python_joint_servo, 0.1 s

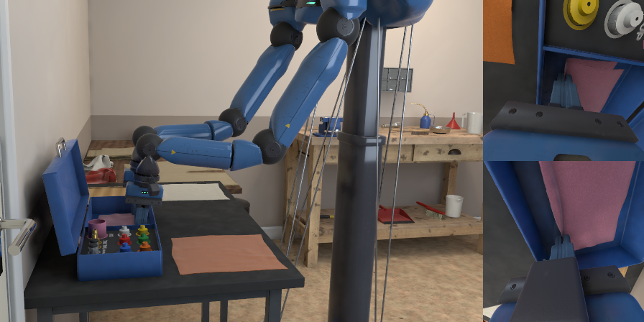R joints -23 31 59 -3 -84 -67, 605 -8 28, 13 0 -99, 99 0 13, 2. L joints -5 23 73 -1 -88 -85, 601 172 28, 13 0 -99, 99 0 13, 3. Torso joints 731. Base. Camera 642 1483 455, -23 -96 -18, -97 23 3
right.servo_j([-0.396, 0.548, 1.031, -0.050, -1.462, -1.174])
right.gripper.move(0.002)
left.servo_j([-0.088, 0.394, 1.279, -0.012, -1.542, -1.480])
left.gripper.move(0.003)
torso.move(0.731)
base.move(0.000, 0.000, 0.000)

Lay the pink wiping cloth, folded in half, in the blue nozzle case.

right.servo_j([-0.393, 0.556, 1.015, -0.042, -1.465, -1.177])
right.gripper.move(0.005)
left.servo_j([-0.087, 0.405, 1.260, -0.009, -1.555, -1.482])
left.gripper.move(0.006)
